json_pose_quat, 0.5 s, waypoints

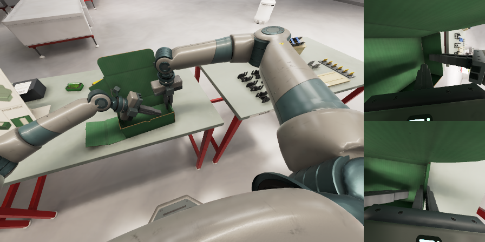R 612 -112 53, 10 0 -100, 9 -100 1, 8. L 583 -50 53, 6 -79 -62, 6 -61 79, 0. Base. Camera 127 -23 553, 58 -20 -79, -32 -95 0
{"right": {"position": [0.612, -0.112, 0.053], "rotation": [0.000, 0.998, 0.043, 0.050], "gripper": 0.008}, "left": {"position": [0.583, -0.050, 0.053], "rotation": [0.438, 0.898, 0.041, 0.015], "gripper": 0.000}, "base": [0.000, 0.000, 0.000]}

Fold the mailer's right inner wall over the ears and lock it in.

{"right": {"position": [0.612, -0.112, 0.054], "rotation": [-0.002, 0.998, 0.043, 0.050], "gripper": 0.006}, "left": {"position": [0.587, -0.101, 0.010], "rotation": [0.453, 0.891, 0.039, 0.018]}}
